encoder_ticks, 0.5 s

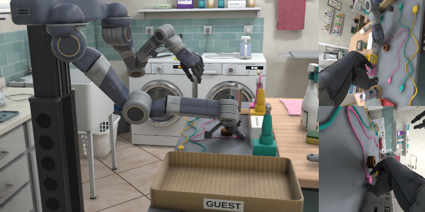R joints -25 46 22 40 44 -74 -138, 589 117 15, 49 46 -74, -56 82 13, 15, tips 13 26 124, 15 68 125, 6 43 74, -10 41 66, -21 40 59. L joints 86 54 -76 134 52 -83 -16, 400 271 193, 27 32 -91, -77 64 0, 15, tips 15 -26 124, 15 -68 125, 6 -44 75, -10 -40 66, -21 -39 59. Torso joints 637. Base. Camera 642 -1280 517, -24 93 -27, 97 24 -2
1766,2574,2298,2500,2550,1205,480,15,13,26,124,15,68,125,6,43,74,-10,41,66,-21,40,59,3024,2662,1188,3569,2638,1102,1870,15,15,-26,124,15,-68,125,6,-44,75,-10,-40,66,-21,-39,59,637,0,0,2048

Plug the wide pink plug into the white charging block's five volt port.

1767,2575,2298,2495,2550,1206,479,5,15,33,124,16,60,125,6,44,73,-10,41,66,-21,40,59,3024,2662,1188,3568,2638,1102,1869,15,15,-26,124,15,-68,125,6,-44,75,-10,-40,66,-20,-39,60,636,0,0,2048
